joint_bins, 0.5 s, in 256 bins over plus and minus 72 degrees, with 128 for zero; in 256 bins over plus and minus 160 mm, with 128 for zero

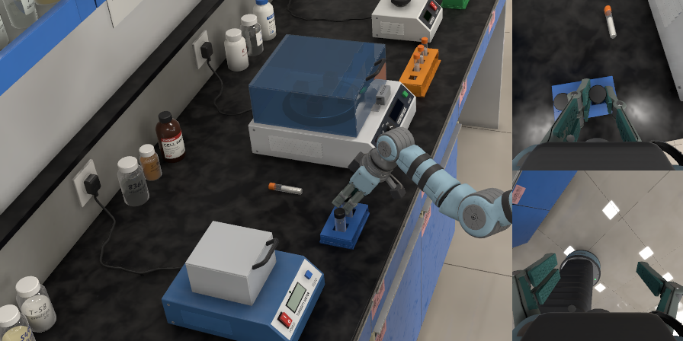R joints 68 0 46 0 -114 0, 552 -212 139, 0 0 -100, 0 -100 0, 120. L joints 42 31 63 12 -77 21, 555 505 66, 44 31 -84, 58 -81 0, 24. Torso joints 365. Camera -807 1111 1329, 76 -22 -61, -37 -92 -12

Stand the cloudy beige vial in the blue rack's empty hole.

129 128 126 128 129 128 255 129 127 124 128 131 127 37 128
